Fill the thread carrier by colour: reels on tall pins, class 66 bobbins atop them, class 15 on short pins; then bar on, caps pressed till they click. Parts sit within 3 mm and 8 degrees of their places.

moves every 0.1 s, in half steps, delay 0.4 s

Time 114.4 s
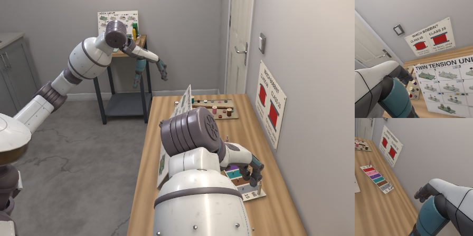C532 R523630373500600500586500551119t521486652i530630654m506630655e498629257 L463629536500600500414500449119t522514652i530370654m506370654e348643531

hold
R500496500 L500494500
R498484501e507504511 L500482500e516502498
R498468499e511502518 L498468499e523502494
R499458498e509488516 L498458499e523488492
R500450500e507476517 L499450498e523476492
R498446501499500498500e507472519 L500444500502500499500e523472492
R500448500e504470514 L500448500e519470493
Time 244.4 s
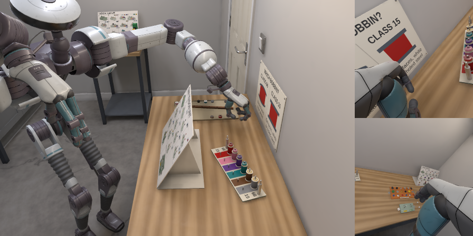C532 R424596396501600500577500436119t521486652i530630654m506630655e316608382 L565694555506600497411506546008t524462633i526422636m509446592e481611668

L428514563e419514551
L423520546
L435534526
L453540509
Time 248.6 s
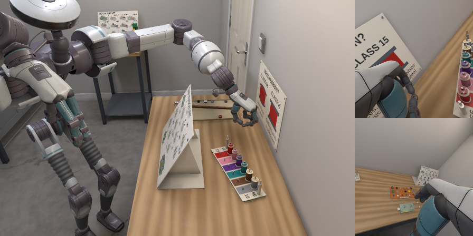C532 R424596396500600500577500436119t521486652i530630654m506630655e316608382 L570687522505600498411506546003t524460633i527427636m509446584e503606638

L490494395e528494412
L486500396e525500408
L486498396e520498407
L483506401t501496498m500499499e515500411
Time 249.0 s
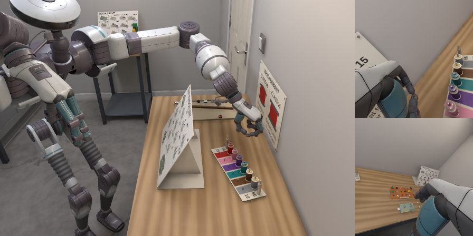C532 R424596396500600500577500436119t521486652i530630654m506630655e316608382 L569685502505600498411505546003t524460633i527427636m509446584e509605624

L483510407
L484522428
L488530449
L495528472
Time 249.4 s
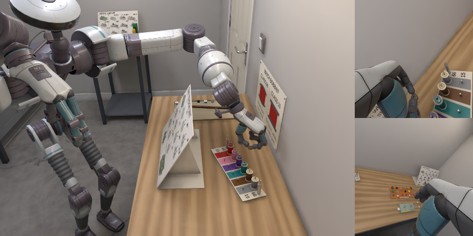C532 R424596396500600500577500436119t521486652i530630654m506630655e316608382 L566685479505600498411505546003t524460633i527427636m509446584e515605603

L497524490
L500512500
hold
hold
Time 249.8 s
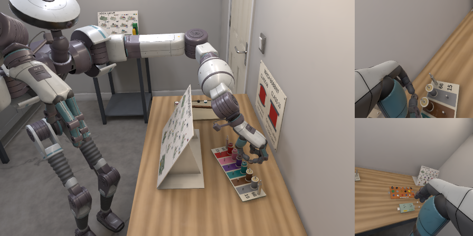C532 R424596395500600500577500436119t521486652i530630654m506630655e316608382 L563690462505600498411505546004t524460633i527427636m509445583e516608586

hold
hold
L500502500
L499504502
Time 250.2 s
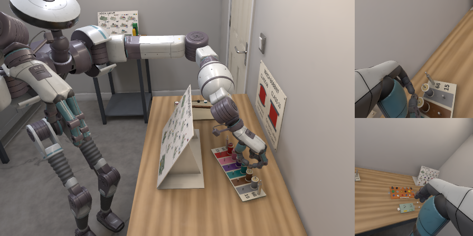C532 R424596396500600500577500436119t521486652i530630654m506630655e316608382 L563692461505600497411506546004t524460633i527427636m509445583e516609586

L498506501
L500508500e501498496
L500510500e501498496
L500512500
L500510500
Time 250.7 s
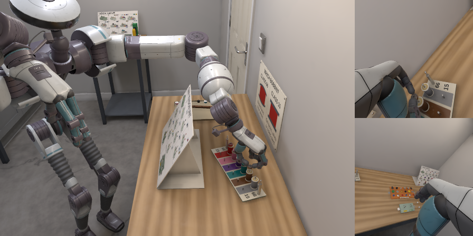C532 R424596396500600500577500436119t521486652i530630654m506630655e316608382 L562692461505600497411506546004t524460633i527427636m509445583e516609586

L500510500
L500510500
L500512500
L500510500
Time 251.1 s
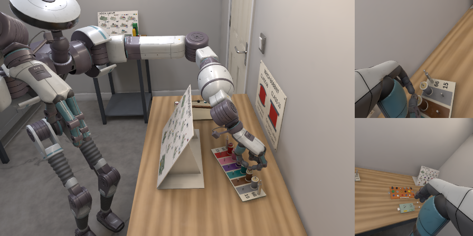C532 R424596396500600500577500436119t521486652i530630654m506630655e316608382 L562695461505600497411506546003t524460633i527427636m509445583e517610585

hold
hold
Lt501498499i501502499
Lt500499500i500501500
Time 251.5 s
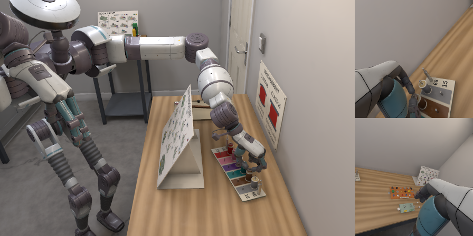C532 R424596396500600500577500436119t521486652i530630654m506630655e316608382 L562697461505600497411506546003t524460633i527427636m509445583e516611585

Lt500501500i500499500
hold
Lt500502500i500498500
Lt500503500i500496500m500500502
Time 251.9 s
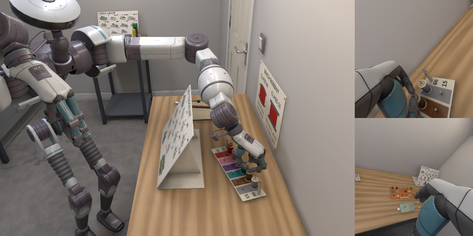C532 R424596396500600500577500436119t521486652i530630654m506630655e316608382 L562697461505600497411506546004t524460633i527427636m509445583e516611585

Li499496500m500501506
Lt500501500m500500507
L500496500m500500507
L500480500t500499500
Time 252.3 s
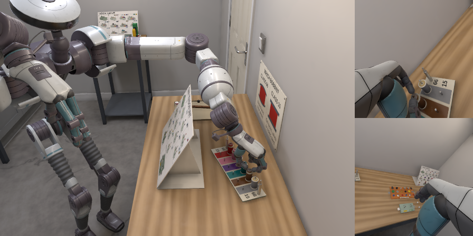C532 R424596396500600500577500436119t521486652i530630654m506630655e316608382 L562697461505600497411506546006t524461633i527425636m509445583e516611585

L503466510m500500503
L512466542e498478540
L519474578e495480572
L519486599e490490592
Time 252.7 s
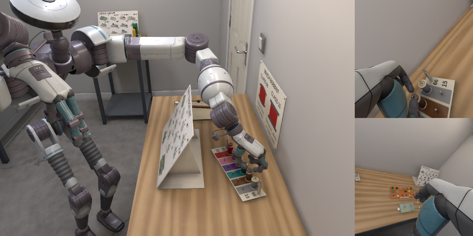C532 R424596396500600500577500436119t521486652i530630654m506630655e316608382 L562696461505600497411506546009t524462633i526422636m509445591e516611586

L515498608e485498597
L513504608e481500596
L511506607501498502500e475500598
L507506608e471502597
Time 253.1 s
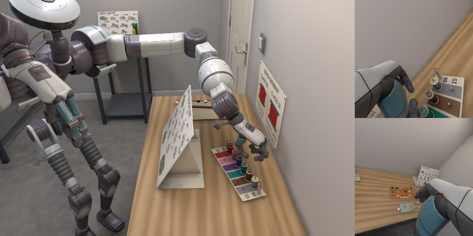C532 R424596396501600500577500436119t521486652i530630654m506630655e316608382 L566690476506600497411506546008t524462633i526422636m509445593e515607600

L503506609e466502596
L499508610e462502595
L498506608e458504590
L495508609e453504592
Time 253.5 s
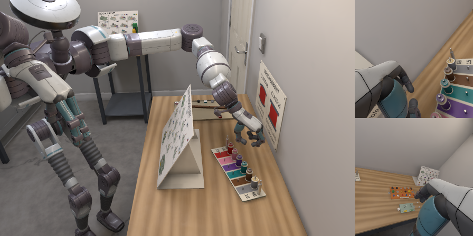C532 R424596396501600500577500436119t521486652i530630654m506630655e316608382 L568691496506600497411506545008t524462633i526422636m509445593e512607616

L492506608500498500500e449506587
L490506608e445508586
L488506609e442504582
L486506608
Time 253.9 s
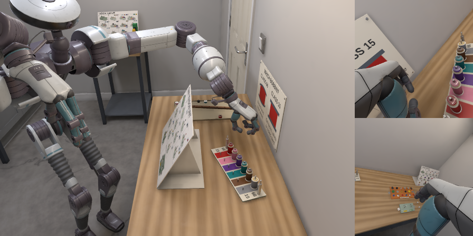C532 R424596396501600500577500436119t521486652i530630654m506630655e316608382 L568692524506600497411506545008t524462633i526422636m509445593e501608642

L485502606
L482506609501498502500
L480506609
L479504605
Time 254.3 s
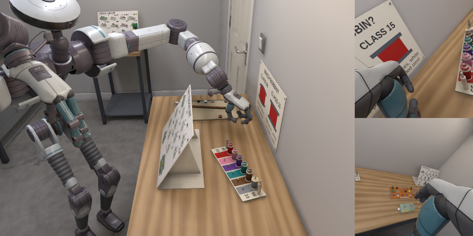C532 R424596396501600500577500436119t521486652i530630654m506630655e316608382 L566694544506600497411507544008t524462633i526422636m509445593e491609656

L477504606
L475504606e416508556
L473504605e415510554
L472504603e414506548
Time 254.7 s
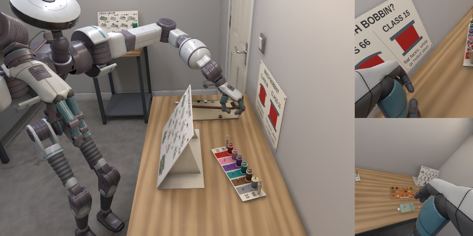C532 R424596396501600500577500436119t521486652i530630654m506630655e316608382 L561695571506600497410506544008t524462633i526422636m509445593e471611676

L471506605e413502545
L468508604
L466512603500498500500
L465516599e421488530
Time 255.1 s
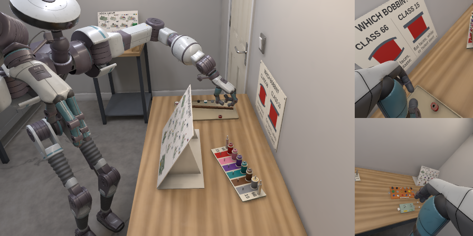C532 R424596396501600500577500436119t521486652i530630654m506630655e316608382 L556695591506600497410506544008t524462633i526422636m509445593e457612686

L467520590e432490523
L474530571e452492515
L482538548e475498507
L492534523e492500502
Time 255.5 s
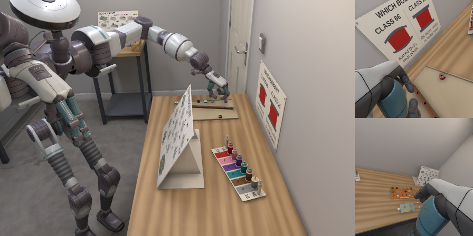C532 R424596396500600500577500436119t521486652i530630654m506630655e316608382 L549698614506600497410507543008t524462633i526422636m509445593e439611695

L496528507e502502499
L499512498e504502499
L500504500e502502499
L500500500
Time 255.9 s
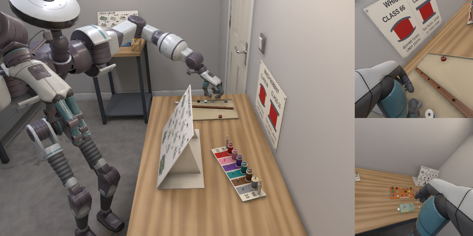C532 R424596396500600500577500436119t521486652i530630654m506630655e315608382 L544704628506600497410507543008t524462633i526422636m509445593e428610699

hold
L500502500
L500506500
L500510500
